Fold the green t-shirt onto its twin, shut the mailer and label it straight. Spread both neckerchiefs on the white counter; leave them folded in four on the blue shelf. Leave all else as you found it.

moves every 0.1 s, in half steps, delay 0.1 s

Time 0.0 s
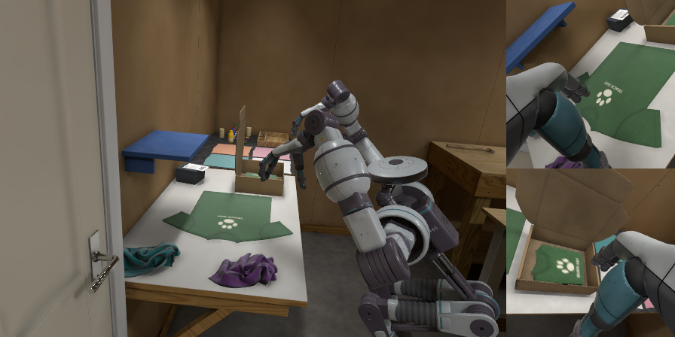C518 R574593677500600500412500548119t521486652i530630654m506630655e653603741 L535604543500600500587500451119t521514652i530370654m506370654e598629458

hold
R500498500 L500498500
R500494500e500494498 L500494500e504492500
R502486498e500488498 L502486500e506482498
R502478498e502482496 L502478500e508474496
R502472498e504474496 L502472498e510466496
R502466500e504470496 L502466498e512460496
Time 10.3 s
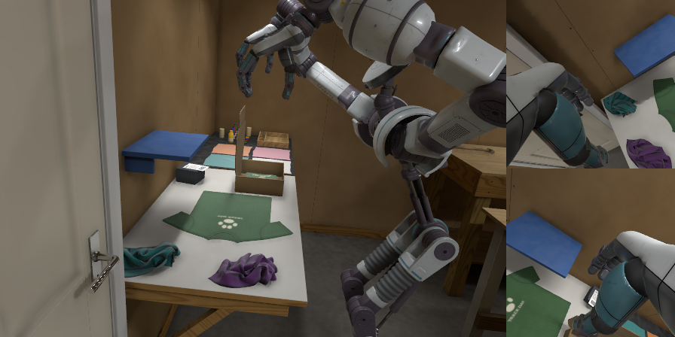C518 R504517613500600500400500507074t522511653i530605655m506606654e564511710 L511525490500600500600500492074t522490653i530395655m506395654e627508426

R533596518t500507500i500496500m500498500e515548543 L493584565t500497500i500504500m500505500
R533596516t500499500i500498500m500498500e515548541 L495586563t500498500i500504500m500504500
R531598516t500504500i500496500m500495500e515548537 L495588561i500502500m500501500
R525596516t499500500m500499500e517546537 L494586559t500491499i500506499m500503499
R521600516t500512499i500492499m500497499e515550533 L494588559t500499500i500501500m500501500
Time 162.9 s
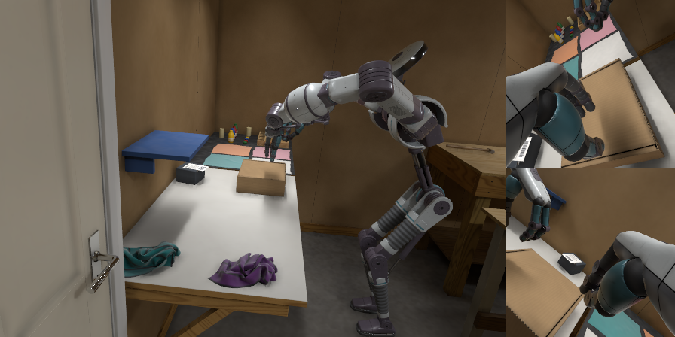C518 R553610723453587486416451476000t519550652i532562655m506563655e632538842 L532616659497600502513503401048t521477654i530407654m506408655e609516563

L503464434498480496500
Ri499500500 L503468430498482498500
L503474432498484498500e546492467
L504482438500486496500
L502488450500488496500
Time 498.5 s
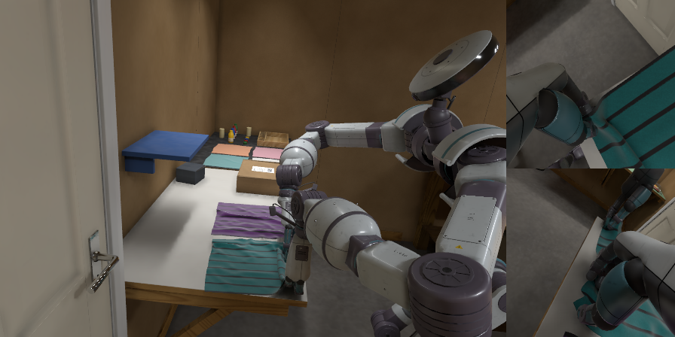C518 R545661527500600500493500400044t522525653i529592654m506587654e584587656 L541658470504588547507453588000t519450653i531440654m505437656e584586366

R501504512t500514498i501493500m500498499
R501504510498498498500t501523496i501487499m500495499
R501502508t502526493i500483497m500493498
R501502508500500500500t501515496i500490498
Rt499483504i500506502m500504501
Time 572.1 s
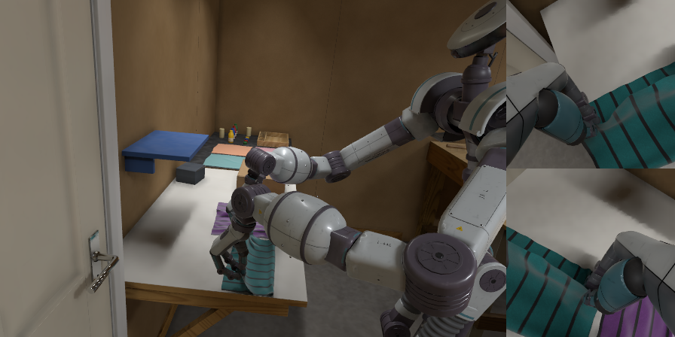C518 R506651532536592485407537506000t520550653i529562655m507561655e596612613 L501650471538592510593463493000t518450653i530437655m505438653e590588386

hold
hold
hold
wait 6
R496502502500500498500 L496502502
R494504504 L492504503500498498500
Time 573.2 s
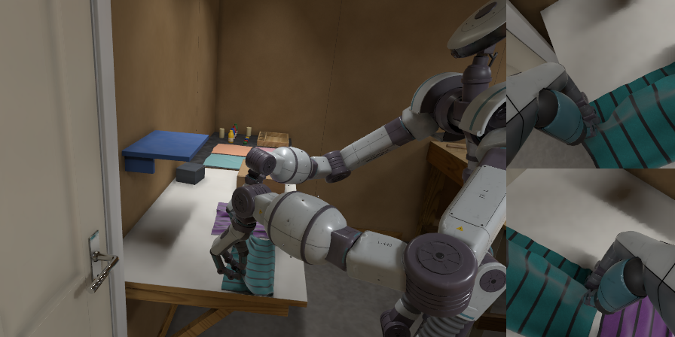C518 R506652532536592485407537506000t520550653i529562655m507561655e596612614 L501650471538592510593463493000t518450653i530437655m505438653e590588386

R490506505500500498500 L488508505500498496500
R488508507500502496500 L484510507500500496500
R488510507 L484512507500500496500
R488512507500500496500 L484512507
R490512505 L486514505498500498500
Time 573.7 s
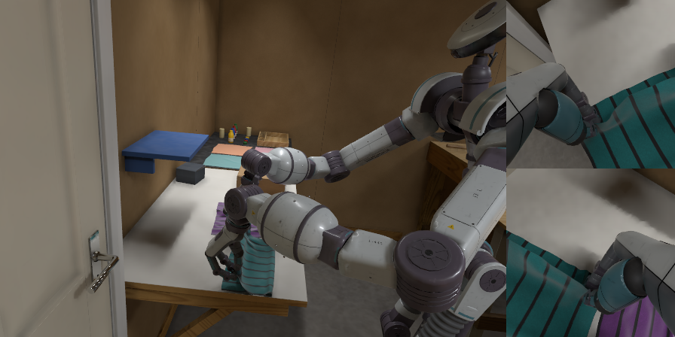C518 R504654534539591485409540507000t520550653i529562655m507561655e595611612 L497652472540591510591460494000t518450653i530437655m505438653e588589390

R492512507 L488514503
R494514504 L488516505
R494516504 L490516505500500500500
R496512502 L492514505
R498508502 L494510500
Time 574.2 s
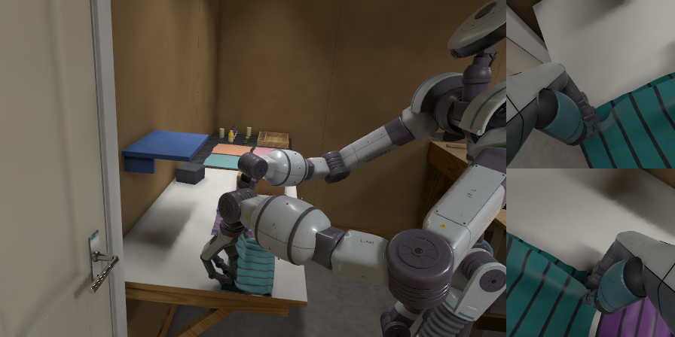C518 R502657535540591485409541507000t520550653i529562655m507561655e595611611 L494656474541591509591459494000t518450653i530437655m505438653e585591394

R500504500 L498506500
R500502500
hold
hold
hold
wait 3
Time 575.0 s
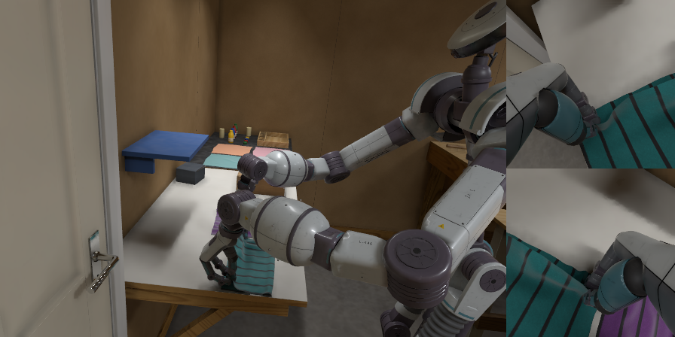C518 R502658535539591485409541507000t520550653i529562655m507561655e595612611 L494657474541591509591459494000t518450653i530437655m505438653e585591395

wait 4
R498500500500500502500i500479491 L498498500500500502500i498522490
R498498500500500504500t504520491i500487494m499497496 L496498500500500504500t505479492i499513495m501501498
R496496500501500508500t502497499i501507500m499511499 L496496500501500508500t504502498i499494499m501487500
R494494500501500510500t502479500i501522500m499528502 L496496500503500510500t503522501i499476500m501476501
R494496500501500510500t502474501i500524500m500522500e505498512 L494494500503500512500t503527501i499475500m500480501
R494496500501500512500t501478501i500518499m500515499e507498512 L492494501501500512500t501523501i500481499m500483501
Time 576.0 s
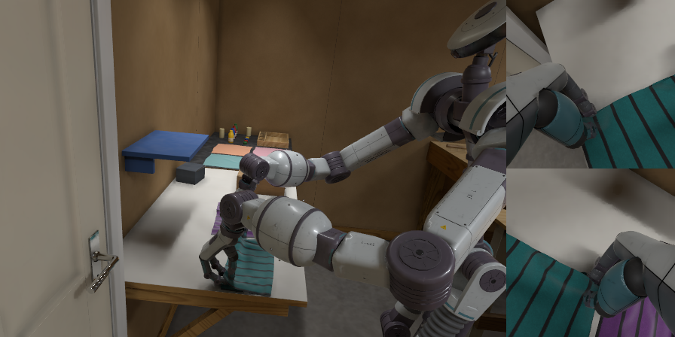C518 R500657535535593485407536507007t521545652i530570655m506574655e596612612 L493657474536593510593464493006t521454652i530430655m506425654e586592393

R494494500501500512500t500491500i500510499m500507499 L492496501501500512500t500509499i500491499m500492500
R494494500501500512500t500498500 L494496502501500512500t500502500i500496500
R494498500501502512500 L496496500501500510500t500499500
R494496500501500512500 L494496500501500510500
R494496500501500508500 L494496500501500510500
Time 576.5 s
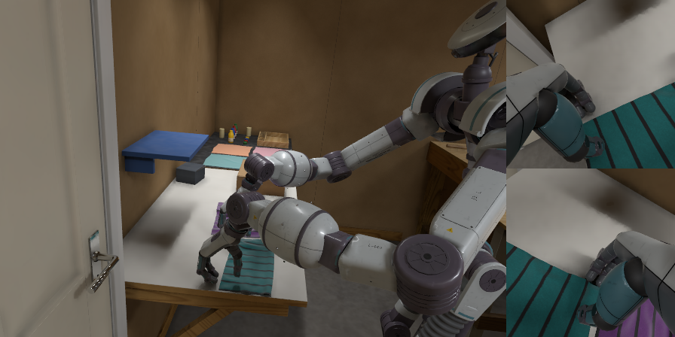C518 R498656535525596486404526507046t521525653i530591654m506591654e598612615 L490656474527596510596474493046t521475653i530409655m506409654e589592391

R496498500500500506500 L496498500
L498498500500500504500
hold
hold
hold
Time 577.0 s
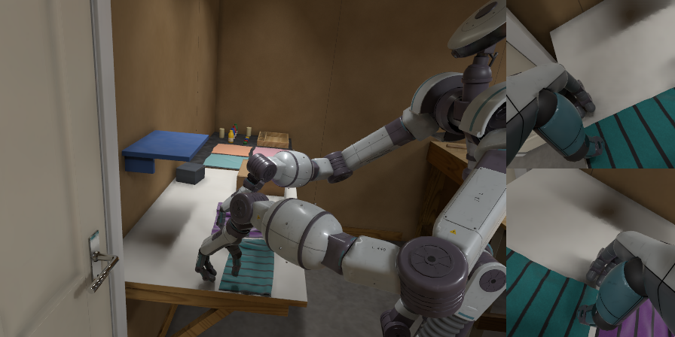C518 R497656535520597487403521507046t521525653i530591654m506591654e599613616 L489655474522597511598479493045t522475653i530409655m506409654e590592390

R496500500500500502500 L496500498
R490500501500500504500 L492500501500500502500
R484502501502500504500 L486500501498500504500
R480502501502500506500 L484500501498500506500
R476500500505500508500 L480500501497500508500
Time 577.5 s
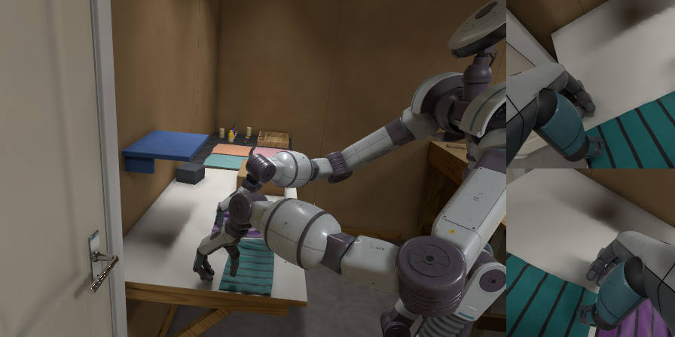C518 R495656535518598487402519507046t521525653i530591654m506591654e599613615 L487655474520598510598481493045t521475653i530409655m506409654e589592391

R476500502505500510500 L480500501497502510500
R478500502505500510500 L480500503497502510500
R482500501505498510500 L484500503497500510500e496498500
R486498499505498510500 L488500503497500510500
R490498501505500508500 L490498501497500508500
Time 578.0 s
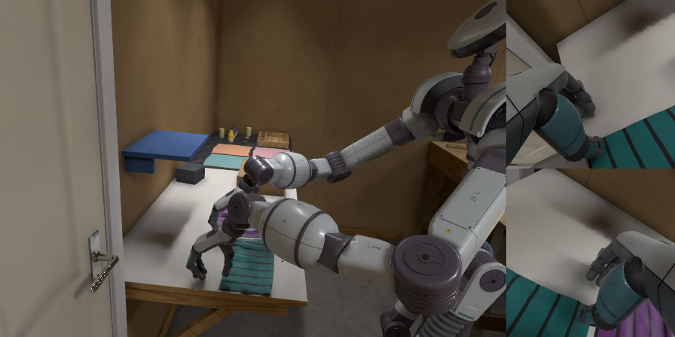C518 R489656536510599492401511507046t521525653i530591654m506591654e597612614 L482655475511599507599489493045t521475653i530409655m506409654e588593392

R492492501505500508500 L492492503496500506500
R494486498504500506500 L494486502496500506500
R494480498504500506500 L496480502496500506500
R496476498504500506500 L494476500496500506500
R496470500504500504500e490484505 L494470500496500506500
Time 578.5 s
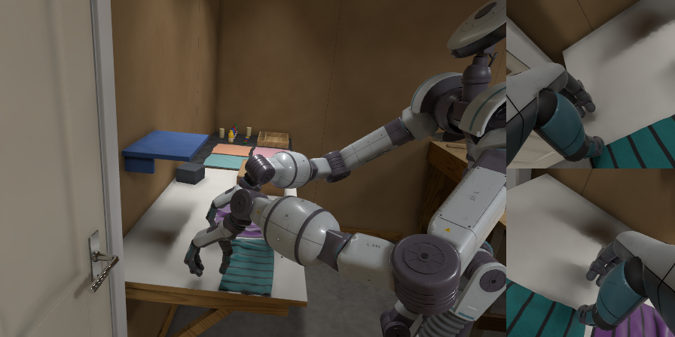C518 R487653536504600496400504507046t521525653i530591654m506591654e596612613 L480652475505600504600495493045t521475653i530409655m506409654e588592392

R496466500504500504500 L496466500496500506500
R496464500504500504500 L498466500496500504500
R502474500504500504500 L500474500496500502500
R500478500 L500480500498502502500
R498482500502500502500 L498482500498502502500
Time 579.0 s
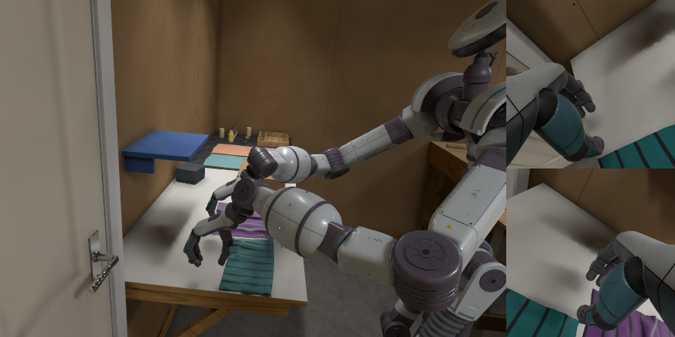C518 R486645536500600499400500508046t521525653i530591654m506591654e594609614 L479644475501600501600499493045t521475653i530409655m506409654e587590391

R500490500
L500498500
hold
hold
hold
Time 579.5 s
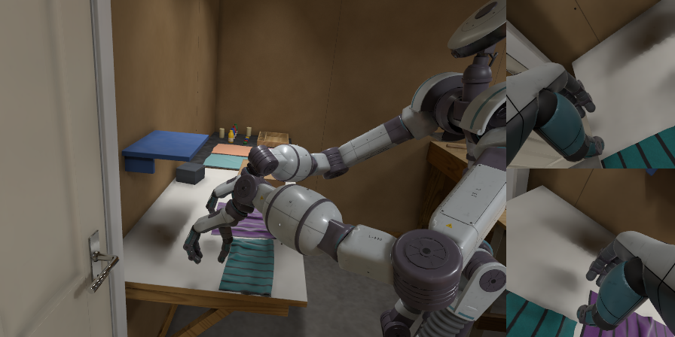C518 R486643536500600500400500508046t521525653i530591654m506591654e594608614 L479642475501600500600499492045t521475653i530409655m506409654e587589391

hold
R500500504 L504500502500504500500t500504500i500497500m500497500
R502498506 L506502506500508502500t500507500i500493500m500493500
R505498510 L511502507500514502500t500510500i500490500m500490500
R507498514 L513502509500518500500t500511500i500489500m500489500
R509498517 L515500511500520500500t500511500i500489500m500489500
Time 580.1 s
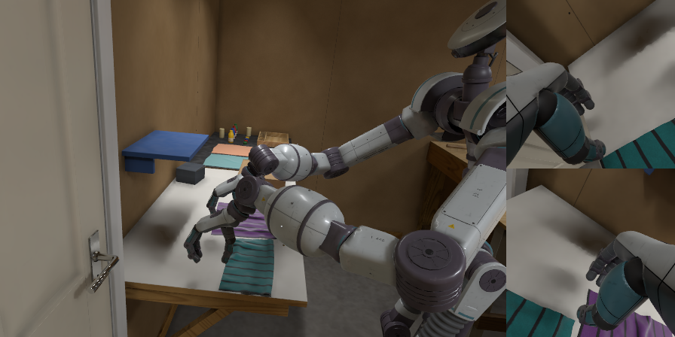C518 R487643538500600500400500508046t521525653i530591654m506591654e594608615 L481643476500600500599500485062t521483653i530400655m506400654e588589390

R509496519 L515502515502524500500t500511500i500490500m500489500
R512496523 L519504515502528500500t500509500i500492500m500492500
R514496527 L521504515500530500500m500495500
R516496529 L523506516500534500500e501484486
R518494533 L525506520500536498500
